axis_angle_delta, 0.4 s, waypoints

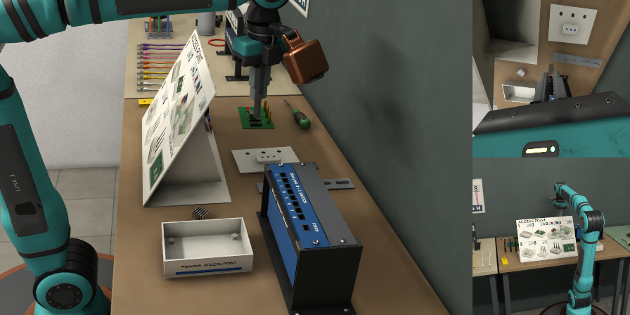R 379 303 234, -1 1 -100, 46 89 0, 10. Base. Camera 847 -574 660, -43 74 -51, 85 53 5

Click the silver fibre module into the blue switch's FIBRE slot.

position: 11.7 -11.8 -0.4; rotation: -0.07 -0.04 -1.00 10.6; gripper: 0.0
base: 0.0 0.0 0.0
